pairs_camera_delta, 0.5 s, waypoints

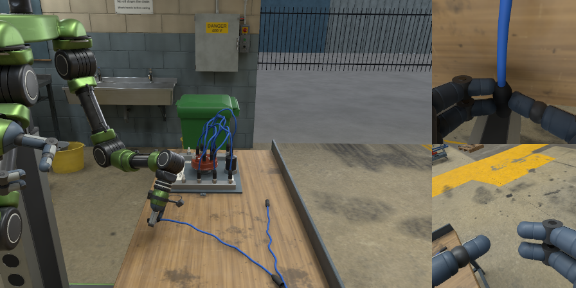R -285 52 513, 79 55 -27, -52 38 -77, 26, tips 0 -22 129, 12 21 130, -12 21 131. L -222 282 1173, -25 83 50, -14 48 -86, 9, tips 0 12 127, 12 -15 130, -12 -14 131. Base. Camera 750, 1 -93 -36

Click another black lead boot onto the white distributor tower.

R: position x=+0 y=+0 z=+0 grip=+1 thumb thumb_x=+0 thumb_y=+0 thumb_z=+0 index index_x=+0 index_y=+0 index_z=-1 middle middle_x=+0 middle_y=+0 middle_z=+0 | L: position x=+20 y=-70 z=+69 rotation rx=+7.5 ry=+32.7 rz=-19.0 grip=-9 thumb thumb_x=+0 thumb_y=-17 thumb_z=-11 index index_x=+0 index_y=+18 index_z=-12 middle middle_x=+0 middle_y=+20 middle_z=-14 | base forward=+0 left=+0 turn_left=+0.0
